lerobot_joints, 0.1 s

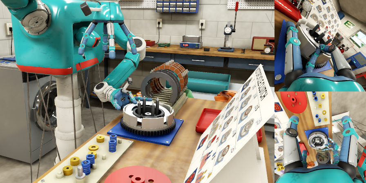R joints 129 93 -122 112 -65 82 93, 382 -405 1150, -1 0 -100, -50 87 1, 126, tips 0 -73 123, 72 0 123, 0 72 123, -72 0 123. L joints 69 -6 -114 83 -31 -84 -57, 390 -169 921, 83 -55 1, -1 1 100, 0, tips 0 5 122, 81 0 120, 0 -4 122, -75 0 122. Torso joints 508. Base. Camera 657 -1074 1242, -26 92 -28, 96 28 2
{"right_j1.pos": 128.6, "right_j2.pos": 92.7, "right_j3.pos": -122.0, "right_j4.pos": 112.0, "right_j5.pos": -65.2, "right_j6.pos": 82.3, "right_j7.pos": 93.4, "right_grip.pos": 100, "right_thumb_x.pos": 0.0, "right_thumb_y.pos": -72.6, "right_thumb_z.pos": 123.2, "right_index_x.pos": 72.4, "right_index_y.pos": 0.0, "right_index_z.pos": 123.3, "right_middle_x.pos": 0.0, "right_middle_y.pos": 72.4, "right_middle_z.pos": 123.3, "right_ring_x.pos": -72.4, "right_ring_y.pos": 0.0, "right_ring_z.pos": 123.3, "left_j1.pos": 68.6, "left_j2.pos": -5.8, "left_j3.pos": -114.4, "left_j4.pos": 82.7, "left_j5.pos": -31.2, "left_j6.pos": -84.4, "left_j7.pos": -57.2, "left_grip.pos": 0, "left_thumb_x.pos": 0.0, "left_thumb_y.pos": 4.5, "left_thumb_z.pos": 122.2, "left_index_x.pos": 80.5, "left_index_y.pos": 0.0, "left_index_z.pos": 120.3, "left_middle_x.pos": 0.0, "left_middle_y.pos": -4.4, "left_middle_z.pos": 122.0, "left_ring_x.pos": -75.4, "left_ring_y.pos": 0.0, "left_ring_z.pos": 121.5, "t1.pos": 508.3, "forward.pos": 0.0, "left.pos": 0.0, "turn_left.pos": 0.0}

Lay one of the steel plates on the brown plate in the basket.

{"right_j1.pos": 128.6, "right_j2.pos": 92.8, "right_j3.pos": -122.0, "right_j4.pos": 112.1, "right_j5.pos": -65.3, "right_j6.pos": 82.3, "right_j7.pos": 93.5, "right_grip.pos": 100, "right_thumb_x.pos": 0.0, "right_thumb_y.pos": -72.5, "right_thumb_z.pos": 123.2, "right_index_x.pos": 72.3, "right_index_y.pos": 0.0, "right_index_z.pos": 123.3, "right_middle_x.pos": 0.0, "right_middle_y.pos": 72.3, "right_middle_z.pos": 123.3, "right_ring_x.pos": -72.3, "right_ring_y.pos": 0.0, "right_ring_z.pos": 123.3, "left_j1.pos": 68.3, "left_j2.pos": -6.0, "left_j3.pos": -114.8, "left_j4.pos": 82.4, "left_j5.pos": -31.9, "left_j6.pos": -84.8, "left_j7.pos": -56.9, "left_grip.pos": 0, "left_thumb_x.pos": 0.0, "left_thumb_y.pos": -16.5, "left_thumb_z.pos": 106.2, "left_index_x.pos": 83.5, "left_index_y.pos": 0.0, "left_index_z.pos": 118.3, "left_middle_x.pos": 0.0, "left_middle_y.pos": 22.6, "left_middle_z.pos": 100.0, "left_ring_x.pos": -75.2, "left_ring_y.pos": 0.0, "left_ring_z.pos": 121.6, "t1.pos": 508.4, "forward.pos": 0.0, "left.pos": 0.0, "turn_left.pos": 0.0}
